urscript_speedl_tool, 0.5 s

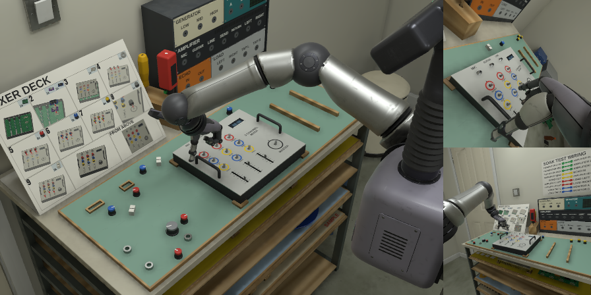R -39 850 1024, 0 100 0, 67 0 74, 60, tips 13 -10 103, 13 89 104, 5 36 63, -9 34 56. Base. Camera 970, 0 64 77, 100 0 0

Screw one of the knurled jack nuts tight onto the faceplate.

speedl(in_tool([-0.022, -0.064, 0.000, -0.02, -0.01, -0.71]), a=5)
rq_move(159)
set_thumb([0.000, 0.039, -0.025])
set_index([0.000, -0.046, -0.025])
set_middle([0.000, 0.000, 0.000])
set_ring([0.000, 0.000, 0.000])
set_base([0.000, 0.000, 0.000])
